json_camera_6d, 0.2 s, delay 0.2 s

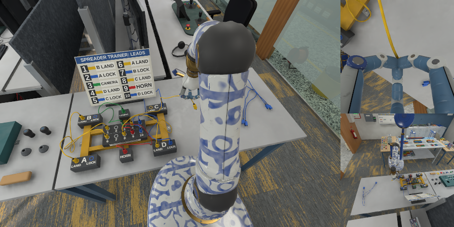R 96 -80 767, -1 59 81, 88 -38 28, 0, tips 0 -7 134, 6 5 135, -5 3 134. Base. Camera 1585, 0 -58 -81
{"arm": {"position": [0.096, -0.080, 0.767], "rotation": [-0.470, -0.717, 0.514, 0.883, -0.377, 0.281], "gripper": 0.000, "thumb": [0.000, -0.007, 0.134], "index": [0.006, 0.005, 0.135], "middle": [-0.005, 0.003, 0.134]}, "base": [0.000, 0.000, 0.000]}

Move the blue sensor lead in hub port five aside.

{"arm": {"position": [0.113, -0.045, 0.817], "rotation": [-0.455, -0.725, 0.517, 0.891, -0.370, 0.264], "gripper": 0.000, "thumb": [0.000, 0.004, 0.127], "index": [-0.009, -0.005, 0.123], "middle": [0.006, -0.004, 0.123]}, "base": [0.000, 0.000, 0.000]}
